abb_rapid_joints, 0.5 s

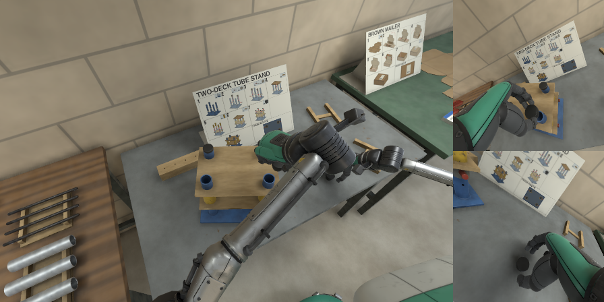R joints 91 84 -75 119 -110 55 -137, 547 -302 41, 0 14 -99, 100 0 0, 54, tips 14 12 124, 24 81 126, 7 81 126, -10 40 66, -22 40 59. L joints 147 26 -90 94 92 -90 81, 537 3 325, 2 -14 -99, -98 -17 0, 25, tips 14 -25 124, 24 -65 126, 6 -65 125, -10 -43 56, -22 -42 51. Torso joints 110. Base. Camera 308 238 770, 57 -24 -79, -43 -90 -4
T_ROB_R: MoveAbsJ [91.5,84.2,-75.1,119.4,-109.9,55.2,-136.8], vmax, fine, tool0;
T_ROB_R: g_MoveTo 53.9;
T_ROB_R: Set_thumb [14.4,12.2,124.3];
T_ROB_R: Set_index [23.7,81.2,125.5];
T_ROB_R: Set_middle [6.6,81.1,125.5];
T_ROB_R: Set_ring [-10.1,40.2,66.0];
T_ROB_R: Set_little [-21.6,39.6,59.1];
T_ROB_L: MoveAbsJ [147.5,25.8,-89.7,94.2,91.6,-90.4,81.3], vmax, fine, tool0;
T_ROB_L: g_MoveTo 24.8;
T_ROB_L: Set_thumb [14.5,-25.2,124.1];
T_ROB_L: Set_index [24.0,-64.7,125.6];
T_ROB_L: Set_middle [5.8,-65.3,125.2];
T_ROB_L: Set_ring [-10.4,-43.1,56.0];
T_ROB_L: Set_little [-22.0,-41.8,50.8];
Set_torso [110.1];
Set_base [0.0,0.0,0.0];

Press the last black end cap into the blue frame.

T_ROB_R: MoveAbsJ [89.7,84.0,-76.0,119.2,-112.0,53.1,-135.9], vmax, fine, tool0;
T_ROB_R: g_MoveTo 51.8;
T_ROB_R: Set_thumb [15.0,15.0,124.4];
T_ROB_R: Set_index [23.7,78.8,125.5];
T_ROB_R: Set_middle [6.6,78.6,125.5];
T_ROB_R: Set_ring [-10.1,40.2,65.4];
T_ROB_R: Set_little [-20.9,39.7,58.6];
T_ROB_L: g_MoveTo 10.4;
T_ROB_L: Set_thumb [16.8,-44.3,119.1];
T_ROB_L: Set_index [22.3,-54.4,122.6];
T_ROB_L: Set_middle [5.9,-56.1,121.5];
T_ROB_L: Set_ring [-10.7,-42.5,55.8];
T_ROB_L: Set_little [-21.6,-41.8,50.7];
Set_base [0.0,0.1,0.0];
